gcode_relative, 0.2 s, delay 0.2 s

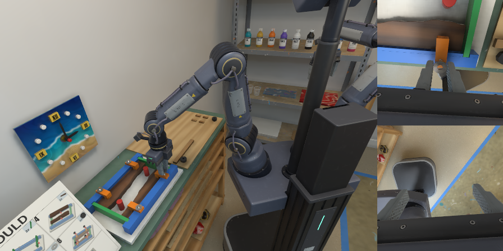R 312 -317 1136, 0 0 -100, 0 -100 0, 110. L 55 527 961, 0 0 -100, 78 -63 0, 23. Base. Camera -591 507 1591, 82 -12 -56, -20 -98 -7

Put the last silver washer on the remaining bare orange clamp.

T2 G91 G1 X0.2 Y0.1 Z-0.7 A0.0 B0.0 C0.0 S0.2
